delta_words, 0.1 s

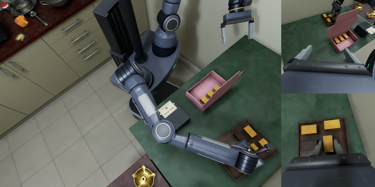R 368 899 92, 47 84 27, 50 0 -87, 37. L 360 707 595, 4 64 -77, -100 0 -5, 110. Base. Camera 931, -16 89 42, 98 18 0

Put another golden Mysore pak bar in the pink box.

R right 0 tipaway 0 close 3 L right 0
